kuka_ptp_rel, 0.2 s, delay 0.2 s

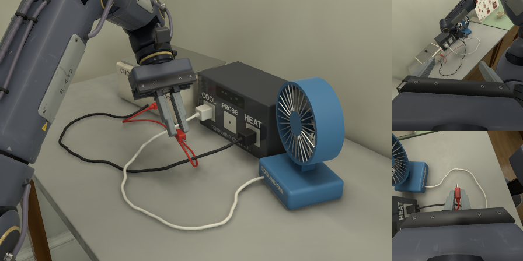R joints -22 51 -4 71 -38 101 -32, 488 -177 952, -32 -56 -77, -87 48 1, 13. L joints 0 -33 -15 109 32 78 82, 288 233 1211, 51 -73 -46, -86 -38 -34, 110. Torso joints 461. Camera -118 -667 1347, 71 53 -46, 58 -82 -4

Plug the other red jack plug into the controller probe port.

R: PTP_REL {A1 -0.44, A2 -1.95, A3 1.63, A4 4.60, A5 -7.36, A6 -8.23, A7 -9.09}
R: GRIP(0.0)
